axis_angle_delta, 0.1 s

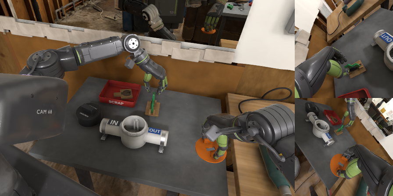R 400 -223 173, -1 -1 -100, 78 63 -1, 49, tips 15 14 125, 20 78 126, 4 78 125, -12 72 122, -28 74 109. L 615 53 111, 0 0 -100, -33 94 0, 22, tips 15 -28 124, 21 -64 126, 4 -65 125, -13 -65 122, -27 -67 110. Base. Camera 1 -198 636, 69 32 -65, 45 -89 5

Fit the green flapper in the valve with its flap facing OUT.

right position: 0.0 0.0 0.0; gripper: 3.4; thumb: 0.1 1.3 -0.1; index: 0.0 -0.8 -0.1; middle: 0.0 -0.6 -0.1; ring: 0.0 0.1 0.0; little: 0.0 0.0 0.0
left position: 0.0 0.0 -1.5; rotation: -0.52 -0.82 0.26 0.2; gripper: 1.4; thumb: 0.0 -0.4 0.0; index: 0.0 0.6 0.0; middle: 0.0 0.5 0.0; ring: 0.0 0.5 0.0; little: 0.0 0.6 0.0
base: 0.0 0.0 0.0
